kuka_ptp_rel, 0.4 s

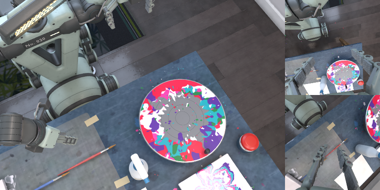R joints 119 35 -88 91 -57 93 -69, 512 -61 152, 0 29 -96, 76 62 18, 34. L joints 9 133 38 104 -31 113 -141, 298 278 281, 0 0 -100, 0 100 0, 116. Torso joints 172. Camera 791 56 988, -33 17 -93, 47 88 0

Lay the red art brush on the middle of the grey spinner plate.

R: PTP_REL {A1 -2.66, A2 2.43, A3 -2.95, A4 -1.44, A5 0.65, A6 -5.64, A7 9.44}
L: PTP_REL {A1 0.05, A2 -0.03, A3 0.00, A4 0.06, A5 0.01, A6 -0.01, A7 0.03}
